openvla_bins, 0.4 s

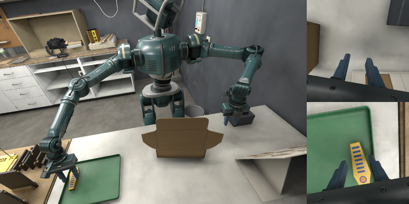R -399 366 680, 15 89 43, -96 23 -14, 47. L 403 109 738, 11 78 61, 99 -5 -11, 35. Base. Camera 711, -10 -79 -61

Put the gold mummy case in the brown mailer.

130 143 140 128 128 128 110 128 128 128 128 128 128 81 128 128 128
